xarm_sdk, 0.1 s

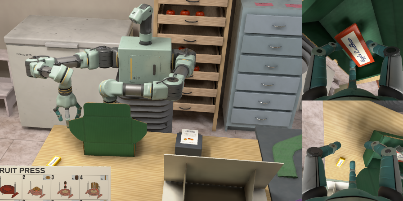R 438 -338 924, 0 0 -100, 30 95 0, 67, tips 0 -41 146, 36 21 147, -36 21 147. L 441 -139 868, -1 1 -100, 100 1 0, 61, tips 0 45 147, 29 -19 146, -31 -18 146. Base. Camera 1925 87 1938, -86 -2 -51, -4 100 2
right.set_servo_cartesian([437.5, -337.9, 923.9, 179.8, 0.1, 162.3])
right.set_gripper_position(400)
right.move_thumb(0.0, -41.3, 146.4)
right.move_index(36.0, 20.8, 146.6)
right.move_middle(-36.0, 20.6, 146.7)
left.set_servo_cartesian([440.7, -139.1, 868.0, -179.7, -0.5, 90.4])
left.set_gripper_position(365)
left.move_thumb(0.0, 44.8, 146.7)
left.move_index(29.5, -18.7, 145.6)
left.move_middle(-30.8, -18.1, 146.2)
base.move(0.0, 0.0, 0.0)

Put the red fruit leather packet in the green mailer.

right.set_servo_cartesian([437.7, -337.7, 924.1, 179.8, 0.1, 162.3])
right.set_gripper_position(401)
right.move_thumb(0.0, -41.5, 146.4)
right.move_index(36.1, 20.6, 146.0)
right.move_middle(-36.3, 20.6, 146.1)
left.set_servo_cartesian([442.5, -145.1, 828.6, -179.8, -0.4, 90.2])
left.set_gripper_position(273)
left.move_thumb(0.0, 32.1, 144.7)
left.move_index(26.7, -9.4, 143.9)
left.move_middle(-30.1, -9.9, 145.1)
